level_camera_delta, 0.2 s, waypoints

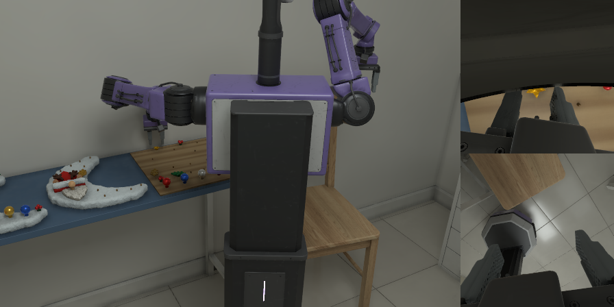R 465 584 1698, 0 100 0, 100 0 -2, 94. L -300 876 1868, -5 96 26, 98 0 19, 38. Base. Camera 927, 0 45 89, 100 -1 0

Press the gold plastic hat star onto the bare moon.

R500500500 L500522500500501500500
